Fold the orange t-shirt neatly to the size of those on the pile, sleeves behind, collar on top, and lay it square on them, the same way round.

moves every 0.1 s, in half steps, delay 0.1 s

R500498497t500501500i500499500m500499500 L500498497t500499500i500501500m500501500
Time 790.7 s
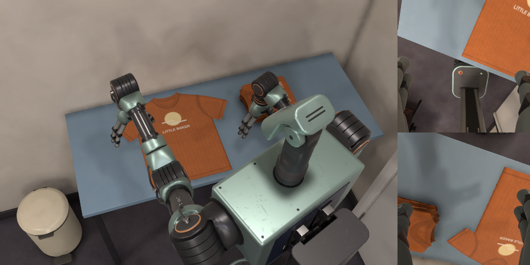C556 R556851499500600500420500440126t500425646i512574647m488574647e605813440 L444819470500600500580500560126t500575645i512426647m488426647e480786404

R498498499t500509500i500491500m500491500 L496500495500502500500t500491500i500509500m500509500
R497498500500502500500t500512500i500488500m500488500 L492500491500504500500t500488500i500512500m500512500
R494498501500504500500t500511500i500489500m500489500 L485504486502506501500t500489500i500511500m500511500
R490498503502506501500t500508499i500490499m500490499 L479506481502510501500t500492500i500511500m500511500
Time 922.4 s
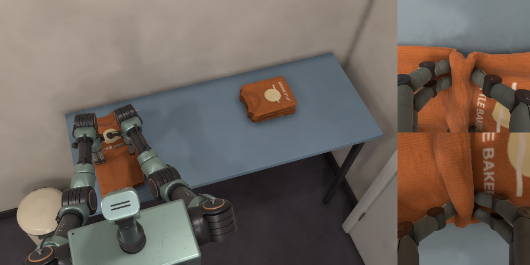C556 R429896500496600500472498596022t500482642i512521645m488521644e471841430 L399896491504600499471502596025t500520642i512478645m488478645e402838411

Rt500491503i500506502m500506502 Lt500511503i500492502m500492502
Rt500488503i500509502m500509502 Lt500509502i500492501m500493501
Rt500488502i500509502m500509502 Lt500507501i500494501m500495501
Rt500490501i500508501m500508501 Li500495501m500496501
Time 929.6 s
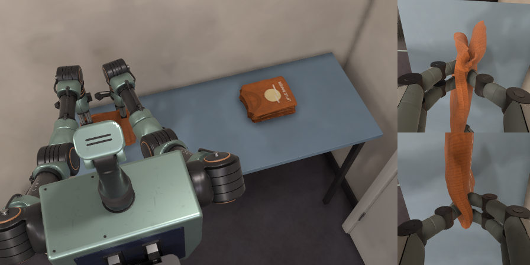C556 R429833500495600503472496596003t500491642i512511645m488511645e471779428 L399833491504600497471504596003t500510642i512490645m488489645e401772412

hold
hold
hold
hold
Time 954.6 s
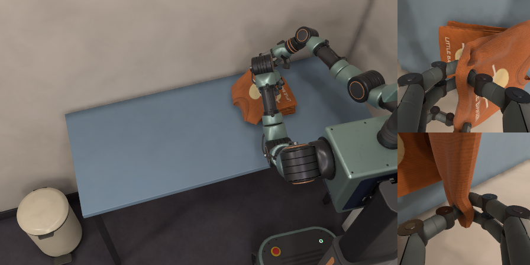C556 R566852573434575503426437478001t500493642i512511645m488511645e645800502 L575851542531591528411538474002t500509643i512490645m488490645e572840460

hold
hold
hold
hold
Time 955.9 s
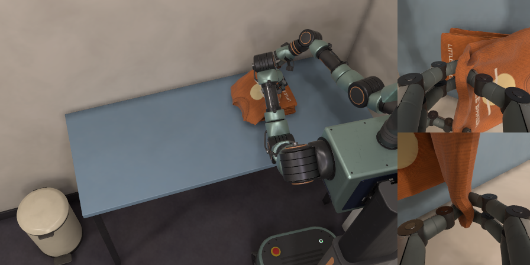C556 R571856575435576505425437478001t500493642i512511645m488511645e647806501 L580856544534592519411538474002t500509643i512490645m488490645e574838463

R527518501 L526520505490504497500
R528518504 L524520506490504497500
R526520502503500500500 L524520506490504497500
R524522501 L525520504491504495500
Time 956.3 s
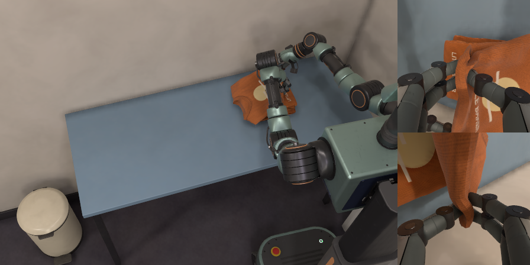C556 R577861576435576506425438478001t500493642i512511645m488511645e650810501 L585861546536593511411538473002t500509643i512490645m488490645e576835465

R524520501 L525520504494504495500
R524518501500502500500 L522522504494504495500
R524520501502502501500 L522522504492504497500
R523522503 L522520504492504497500
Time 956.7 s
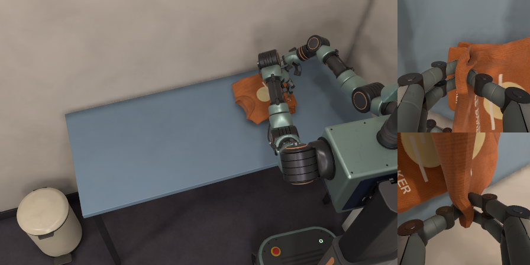C556 R581866577435576508425438478001t500493642i512511645m488511645e653813500 L590866547540592504412539474002t500509642i512490645m488490645e577833468

R523520503 L522520504494502495500
R523518503 L520520503495502496500
R522518502502502501500 L520520503495502496500
R520516500 L519518502495502496500
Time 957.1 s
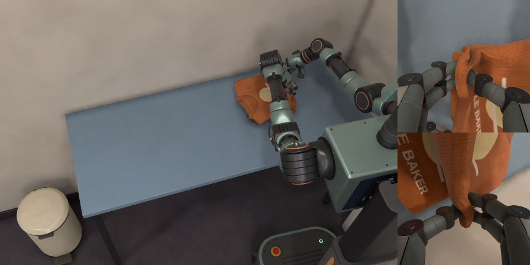C556 R586871579435575508425438477001t500493642i512511645m488511645e655814501 L594870549542591499412541474002t500509642i512490645m488490645e577831470

R520516498 L519516502497502498500
R518516499 L516514502497502498500
R516514499502502501500 L516514502497502498500
R514510501 L513514503497502498500
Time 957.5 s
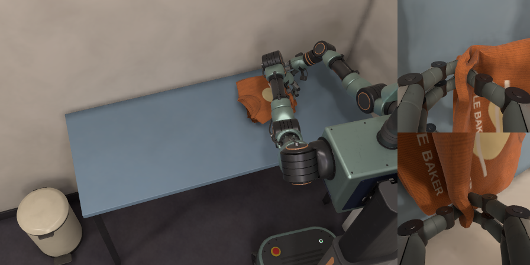C556 R590875580434575509425437478001t500493642i512511645m488511645e657816501 L598874550544590496413542474002t500509642i512490645m488490645e577828472

R514510498 L513510500
R511504499503500500500 L508506499498500499500
R508502496 L507504498
L504502498
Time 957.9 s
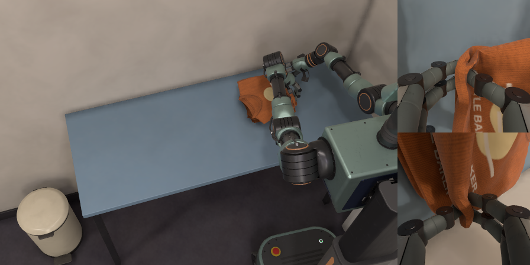C556 R592877581434574511425437478001t500493642i512511645m488511645e659817501 L600877550545589494413542474002t500509642i512490645m488490645e578826474

R502498497
R501498496
hold
hold
hold
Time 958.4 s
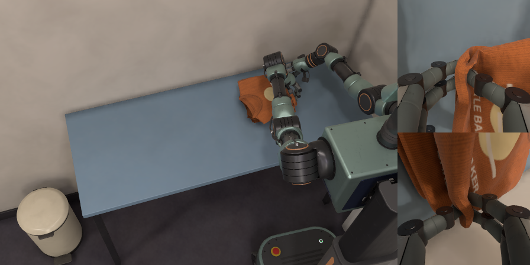C556 R592877581434574511425437478001t500493642i512511645m488511645e659817501 L600877551545589494413542474002t500509642i512490645m488490645e578826474

hold
R501494493
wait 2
R502498494
hold
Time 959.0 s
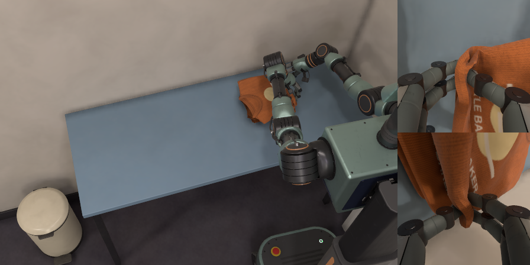C556 R592877580434574511425437477001t500493642i512511645m488511645e659818501 L600877551545589494413542474002t500509642i512490645m488490645e578826474

hold
hold
R505500496 L504502498500502497500
R507502498 L507504501
R508502499 L507504501501500498500
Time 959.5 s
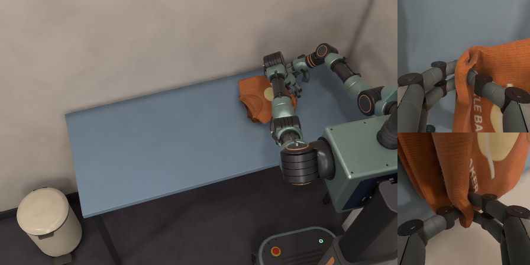C556 R592877580434574511425437477001t500493642i512511645m488511645e659818500 L601877551546589493413543474002t500509642i512490645m488490645e577826474

R507500498 L507502498
R507498498t500510496i500490496m500489496 L504502495501500498500
R507496498t500498500i500499499m500499499 L502500497
R508494499t500487503i500509501m500509501
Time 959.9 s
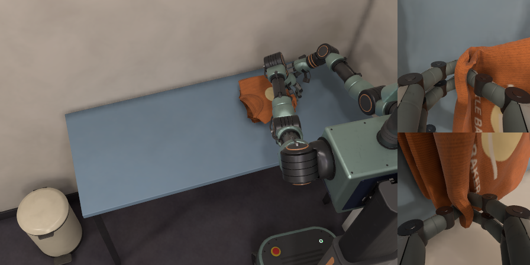C556 R593878581434574511425437478002t500492642i512511645m488511646e660818501 L602878551547588494414544474002t500509642i512490645m488490645e578826475

R510494497t500489503i500507501m500507501
R512492497t500483502i500514501m500513501
R514490498t500493501i500506501m500505501
R513488500t500492500i500508500m500508500
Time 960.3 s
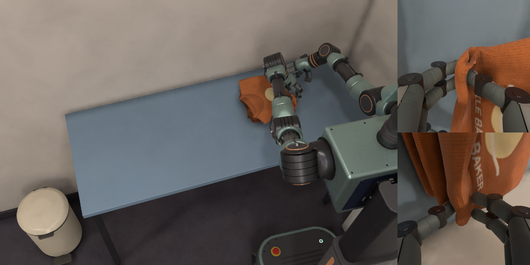C556 R595877581434574511425437477022t500480645i512519646m488519647e661819501 L602878551547588494414544475002t500509642i512490645m488490645e578826475

R514488501500500497500t500497500i500504500 Li500515493
R517488501498498496500t500495500i500506500m500507500 L502498497t500489495i500510495m500511495
R517484501499498494500m500504500 L504496498t500501500i500500499m500500499
R518484499501498493500t500496500i500505500m500505500 L506496499t500512503i500490501m500490501
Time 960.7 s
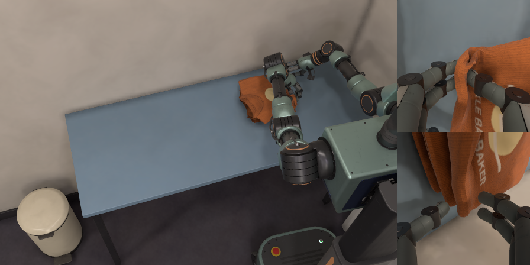C556 R598876582435576510424438477037t500472646i512526646m488526647e662819501 L602878551547588494414544475002t500509642i512490645m488490645e578826475

R520482500499498492500t500496500 L507494501t500511503i500493501m500492501
R523480500499498492500t500496500i500504500m500504500 L506492499500500497500t500517503i500487501m500487501
R524476501500498490500m500503500 L504492498501500496500t500512502i500495500m500495500
R523478500501498488500 L502492497t500517501i500492500m500492500
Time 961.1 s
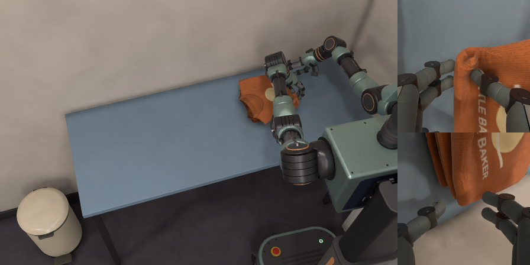C556 R603872583439579509422443476047t500468646i512531647m488531647e663818502 L603877552547588494414545475020t500518645i512481646m488481646e578825475

R520474500501498488500 L501492496501500498500t500513501i500497500m500497500
R520474498500498487500 L500490497501500498500t500515500i500494500m500494500
R520474498500500487500 L498488496500500497500t500513500i500495500m500495500
R518472496501500488500 L495484496501500498500t500511500i500495500m500495500
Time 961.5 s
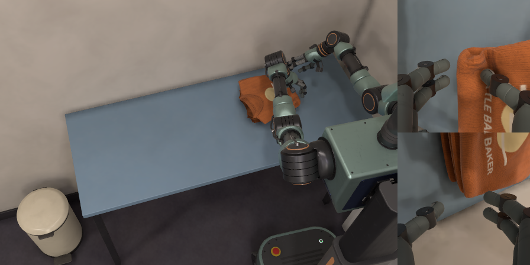C556 R607868584446584509417450475049t500466646i512533647m488533647e663818502 L604876552549587495415546475040t500532645i512474646m488474647e578825475

R516472495501498488500 L495480496503498500500t500509500i500495500m500495500
R515472494500498487500 L494476495504498501500t500505500
R513472493500498487500 L491472495504498501500i500501500m500501500
R512472494500500490500 L490472497504498501500t500491500i500507499m500507499
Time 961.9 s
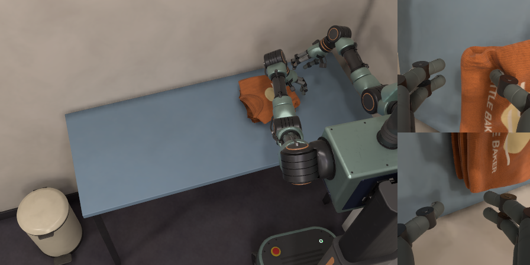C556 R611863584454588509413457474049t500466646i512533647m488533647e663818502 L603872552549587496415547475057t500543645i512468646m488468647e578827474

R509476495501500493500 L487472497504496501500t500495500i500499500m500499500
R506480495502500494500 L487470497506496502500t500495500
R505482494 L487470497506498502500t500496500
R505482494501500496500 L485470496506498502500
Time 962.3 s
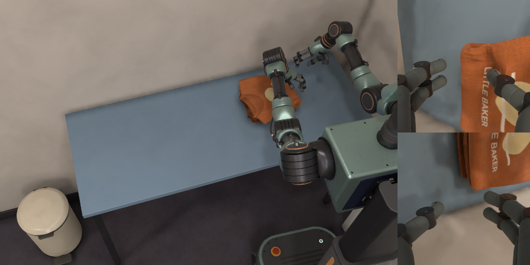C556 R613858583459591510411463474050t500466646i512533647m488533647e662817502 L600866552548587501416547474051t500538645i512470646m488470646e578828472

R505484494 L484472498506496502500
R504486495 L485478496504496501500i500499500m500499500
R504488495501500498500 L487482497504498501500
R504488495 L490486497504498501500
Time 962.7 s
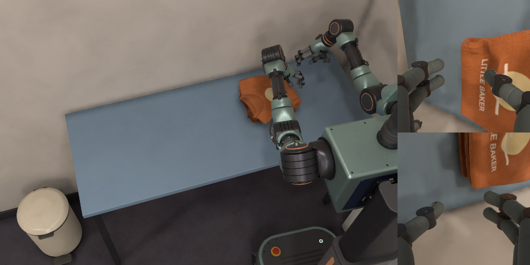C556 R614855583461592510410465473050t500466646i512533647m488533647e661817502 L597861551547588505415547474050t500534645i512468646m488468647e578830471

R501488496 L490488497504498501500
R501494496
hold
L500498497
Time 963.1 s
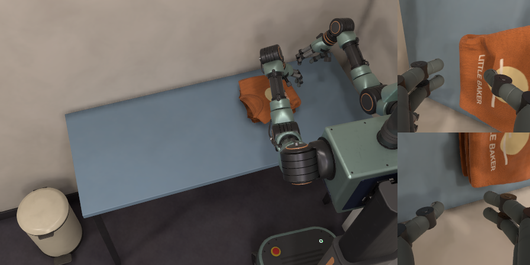C556 R615854582462592511410466473050t500466646i512533647m488533647e661818502 L595859551546588508415547474050t500534645i512467646m488467646e577830470

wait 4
R501498498
hold
hold
hold
B504500500
B515501500
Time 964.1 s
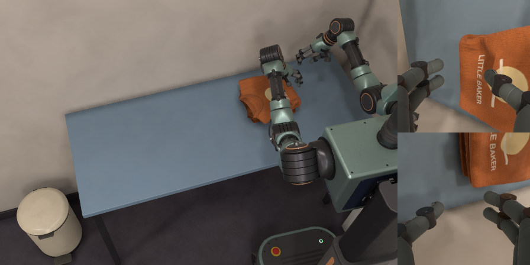C556 R615854583462592511410465473050t500466646i512533647m488533647e661817502 L595859551546588508415547474050t500534645i512467646m488467646e577830470

B528502500
B535503499
B534503499
B523502500
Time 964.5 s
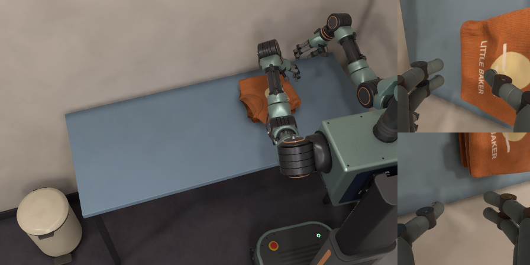C556 R612853591462592511410465473050t500466646i512533647m488533647e659817511 L592859560546588508415547475050t500534645i512467646m488467646e574830480

hold
hold
hold
hold
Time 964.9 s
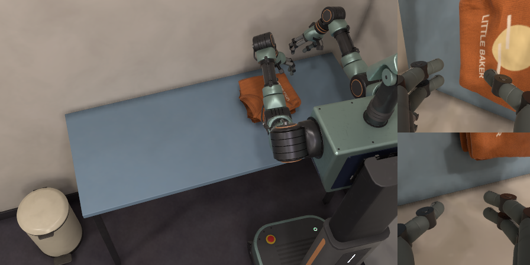C556 R610854598462592510410466473050t500466646i512533647m488533647e657818516 L590859567547588508415547474050t500534645i512467646m488467646e573831485

hold
hold
hold
hold
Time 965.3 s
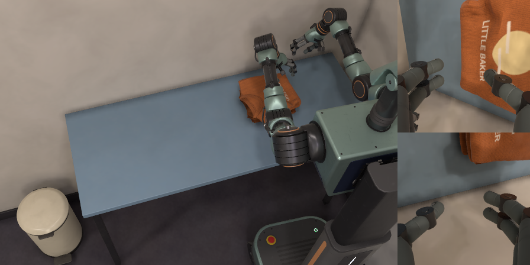C556 R610854597462592510410466473050t500466646i512533647m488533647e657817516 L590859566547588508415547474050t500534645i512467646m488467646e573830485

hold
hold
L496500499502502501500t500498500i500502500m500502500
L492502501503506502500t500495500i500505500m500505500
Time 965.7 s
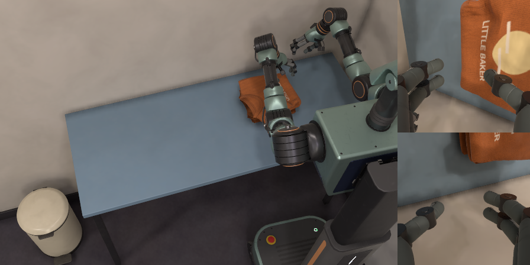C556 R611853597462592511410466473050t500466646i512533647m488533647e657818516 L591859566546588508415547475050t500534645i512467646m488467646e573831485

L487502500505512506500
L484504501507516508500i500502500m500503500
L480504500510520510500t500489497i500508498m500508498
L477506500510522510500t500496499i500503499m500503499
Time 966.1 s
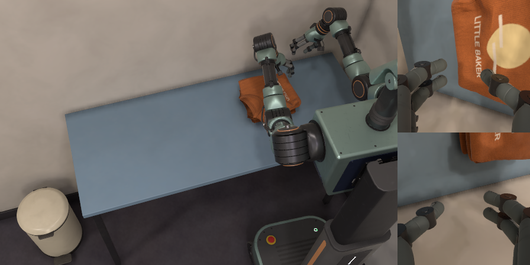C556 R610854597462592511410465473050t500466646i512533647m488533647e657817516 L588860566544590507412544483041t500530645i512471646m488471647e572830486

L474504500510524510500t500501501i500500501m500500501
L474506500510524510500i500497501m500497501
L474506500510524513500
L476504499509524512500
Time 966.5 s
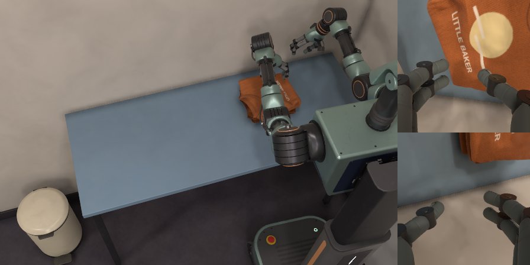C556 R610854597462592511410466473050t500466646i512533647m488533647e657817516 L583862567538592507408538501037t500527645i512473646m488473647e570829486

L476504499509526512500t500501500
L476504499507524511500
L474504500507524511500
L474502500507526511500
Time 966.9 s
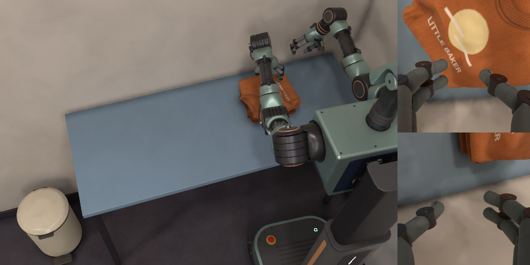C556 R611854597462592511410466473050t500466646i512533647m488533647e657817516 L577863567531595506407529520039t500529646i512472646m488472646e569829487

L473502499507526511500
L476502499507524511500
L476502499504524511500
L474502498504526511500
